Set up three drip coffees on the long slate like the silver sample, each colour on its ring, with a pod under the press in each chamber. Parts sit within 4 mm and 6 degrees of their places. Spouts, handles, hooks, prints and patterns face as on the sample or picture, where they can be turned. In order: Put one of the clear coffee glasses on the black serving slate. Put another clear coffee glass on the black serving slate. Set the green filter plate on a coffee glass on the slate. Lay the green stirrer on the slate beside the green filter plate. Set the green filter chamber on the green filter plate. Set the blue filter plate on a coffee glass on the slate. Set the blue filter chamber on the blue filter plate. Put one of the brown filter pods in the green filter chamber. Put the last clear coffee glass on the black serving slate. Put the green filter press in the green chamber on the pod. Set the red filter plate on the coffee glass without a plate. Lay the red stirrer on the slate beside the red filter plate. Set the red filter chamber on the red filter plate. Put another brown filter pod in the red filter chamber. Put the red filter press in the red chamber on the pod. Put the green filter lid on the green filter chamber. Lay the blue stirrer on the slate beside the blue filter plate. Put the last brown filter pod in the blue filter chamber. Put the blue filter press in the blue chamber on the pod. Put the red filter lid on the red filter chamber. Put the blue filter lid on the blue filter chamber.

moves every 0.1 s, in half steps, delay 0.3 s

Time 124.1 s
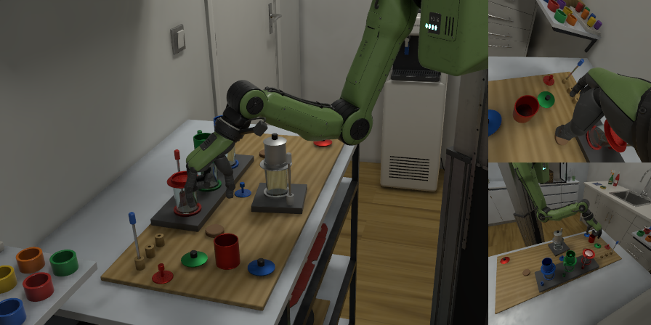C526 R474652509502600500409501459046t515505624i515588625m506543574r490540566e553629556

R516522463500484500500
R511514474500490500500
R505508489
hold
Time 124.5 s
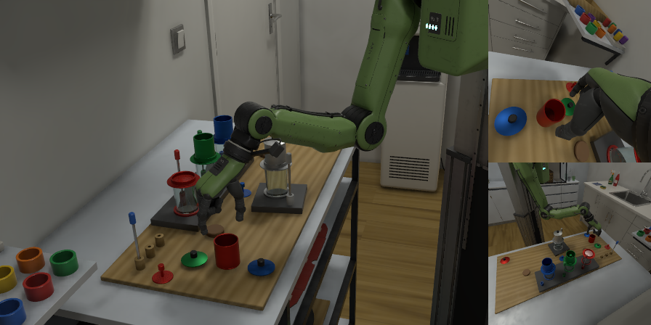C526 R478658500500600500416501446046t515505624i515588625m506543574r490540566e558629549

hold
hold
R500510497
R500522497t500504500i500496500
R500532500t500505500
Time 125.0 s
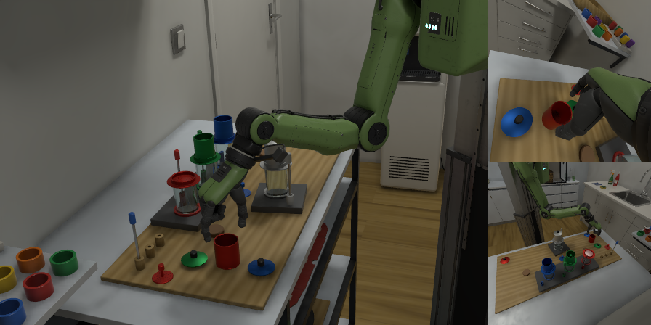C526 R478659499500600500417501445046t515505624i515588625m506543574r490540566e559629548

R500532500t500504500i500497500
R500528500t500504500i500497500
R500520500t499500500i500499500
Rt500499500
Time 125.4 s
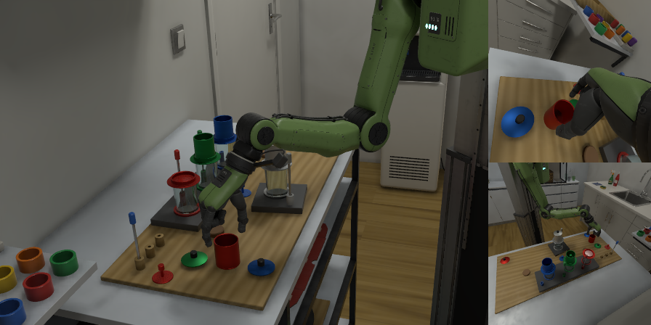C526 R478664498500600500417501445040t515509624i515585625m506543574r490540566e560629549

Rt500499500
R500500500
Rt500505500i500495500
hold
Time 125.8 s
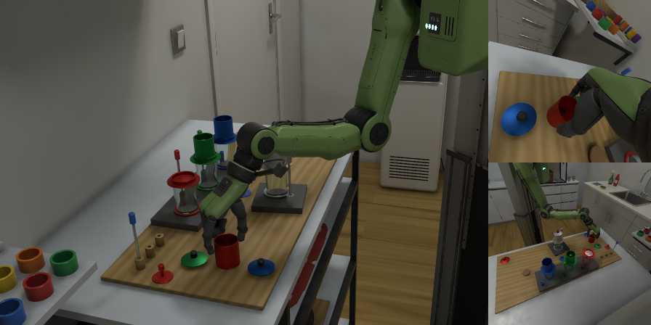C526 R478667498500600500417501445039t515509624i515584625m506543574r490540566e560629549

hold
Rt500504500i500495500
Ri500495500
Rt500499500i500499500
Rt500504499i500496499m501500499r500500499
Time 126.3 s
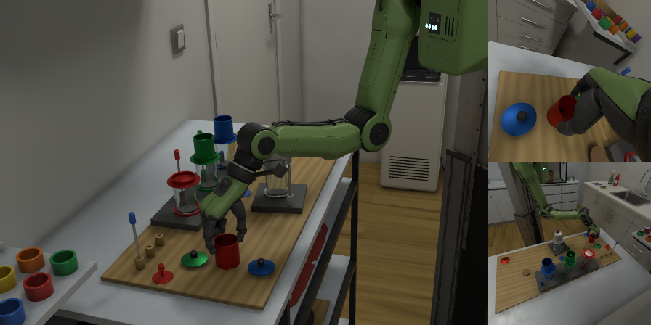C526 R478667498500600500417501445033t515513624i515579626m506543574r490540566e560629549

Rt500507499i500494499m501500497r500500497
R500492500t500509499i500493499
R499478501t501508500m500500497r500500497
R492462514499506501500i501493500m500500497r500500497
R481448537500514500500m500500497
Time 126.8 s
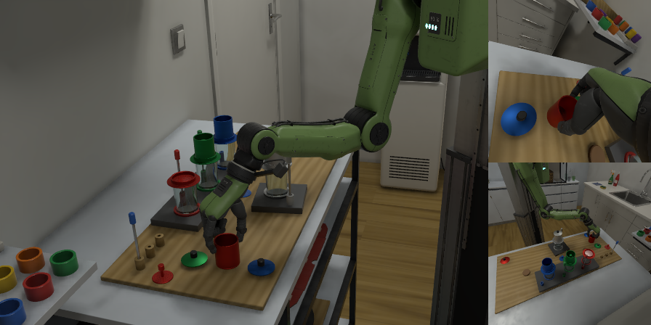C526 R478666498500600500417501445031t515515624i515577625m507543571r490540563e560629549

R471436558500522500500i501492499m500500497r500500497
R466428570500528500500
R463428576500532500500t500507499m500500497r500501498
R462426577500534500500
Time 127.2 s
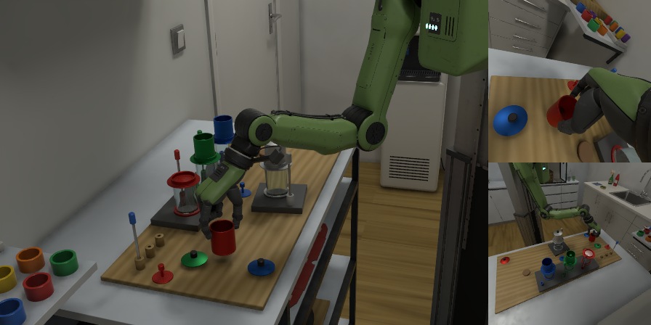C526 R474655507500600500411500455030t515515625i515577626m507543568r490540560e556629552

R462426577501536499500
R462426577501536499500m500501498r500501499
R462440577500536500500
R460458578501538501500
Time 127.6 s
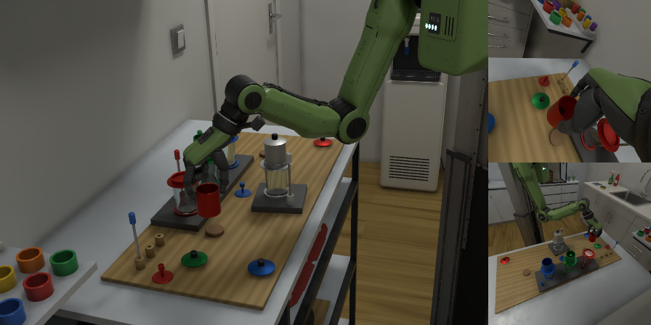C526 R467642520500600500403500475031t515514624i515577625m507543566r490541558e547626561

R463478578500536500500
R463494576500534500500
R469508567500530500500
R473516557500524500500
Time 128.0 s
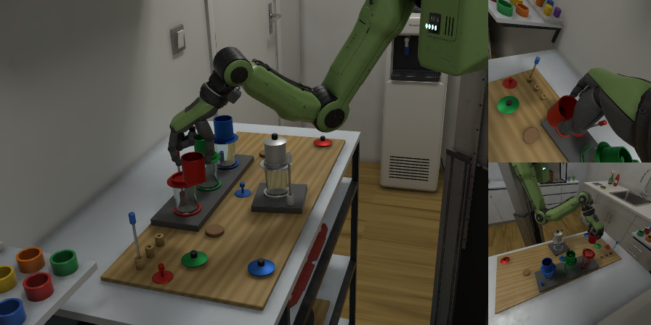C526 R460633536500600500400500501031t515514624i515577625m507544564r490542558e538622571

R479520544500518500500
R486518531500512500500
R493512518500506500500
R497506509
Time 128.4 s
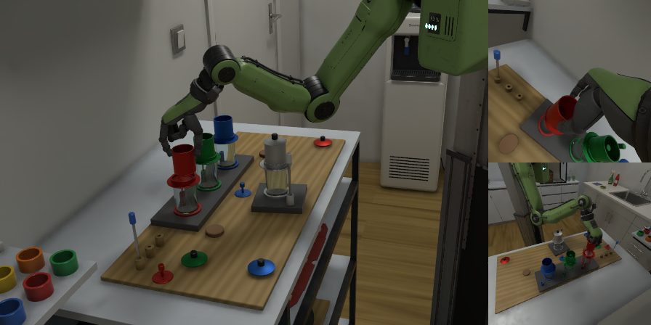C526 R454636547500600500402500519031t515514624i515577625m507544564r490542557e535619578

hold
hold
R500500500500500500500
R500502500
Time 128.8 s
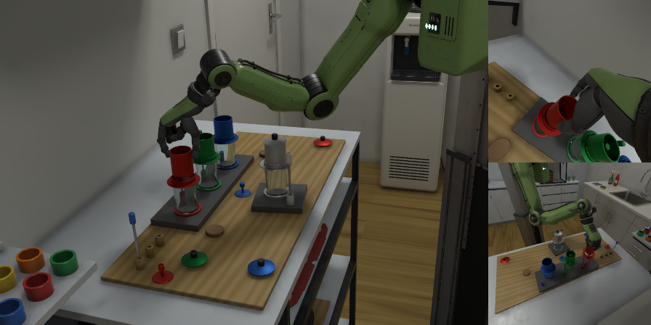C526 R453637550500600500402500522031t515514624i515577625m507544564r490542557e535619579

R500508500500498500500
R500512500
R501512499
R501510499500498500500
R500512500
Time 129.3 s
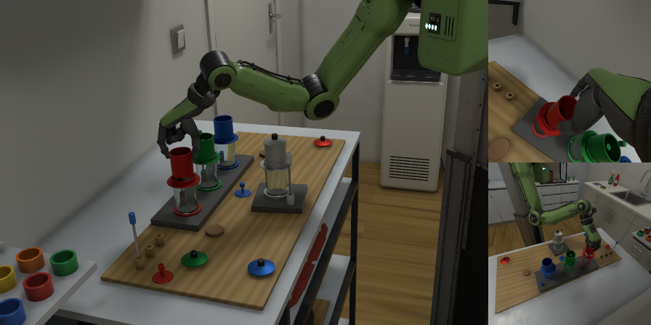C526 R453639550500600500402500521031t515514624i515577625m507544564r490542557e536619580

R500512500
R501510499
R501506499t500504500i500497500
Rt501500500i500499500
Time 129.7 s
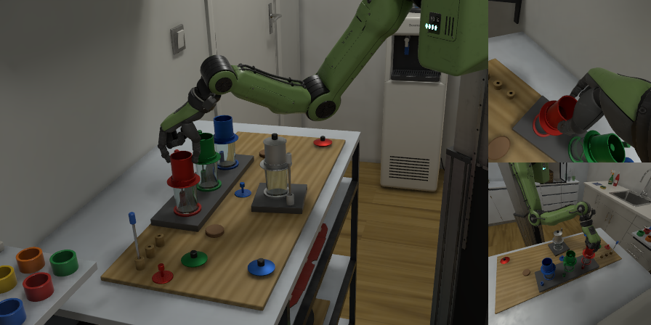C526 R453641550500600500402500520031t515514624i515577625m507544564r490542557e537620580

Rt500498500i500501500
Rt500497500i500503500
Rt500496500i500504500
Rt500493500i500508500m500499503r500499502
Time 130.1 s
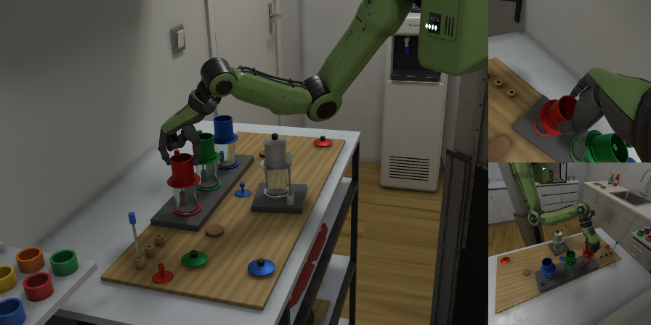C526 R453642549500600500402500520033t515513624i515578625m507544564r490542557e537620580

Ri500507500m500499506r500499505
Rt500496500m500499507r500499506
Rt500499500i500502500m500500506r500499506
Rm500500504
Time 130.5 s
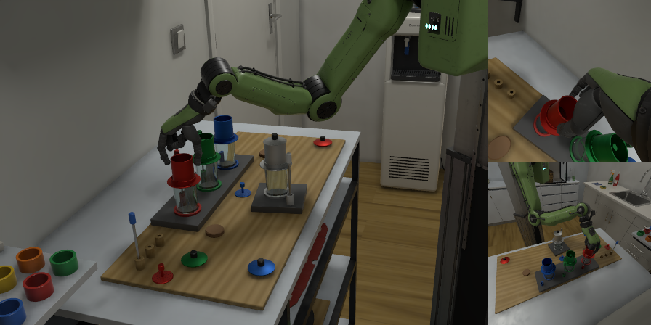C526 R453642549500600500402500520042t515507624i515585625m507544567r490541559e537620580

R500494500m500500503
R500480500r500500501
R498466490500498500500t500501500i500499500
R495458473500490500500t500506500i500494500m500500499r500500499
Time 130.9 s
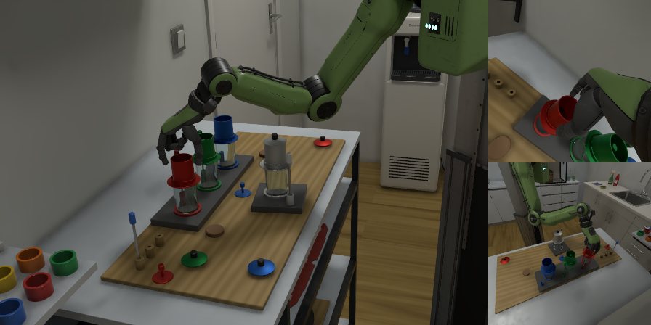C526 R453642550500600500402500520044t515506624i515587625m507543573r490540565e537620580

R499460455503480500500t500503500i500497500m500500501r500500501
R509470445506470500500t500503500i500497500m499500500r500500501
R526486442507466498500t500507500i500493500m500500498r500501498
R542496448508464500500t500501500i500501500m500501500r500501500
